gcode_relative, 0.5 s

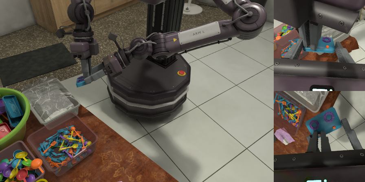R 534 146 158, 25 27 -93, -83 -44 -35, 7. L 524 135 143, 82 -44 -36, -56 -74 -37, 77. Camera 873 673 647, -55 -48 -68, -67 74 2

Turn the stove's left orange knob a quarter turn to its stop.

T1 G91 G1 X-0.4 Y0.0 Z-0.3 A-6.2 B-4.8 C19.3 S6.5
T2 G91 G1 X0.0 Y0.0 Z0.0 A0.0 B0.0 C0.0 S67.3
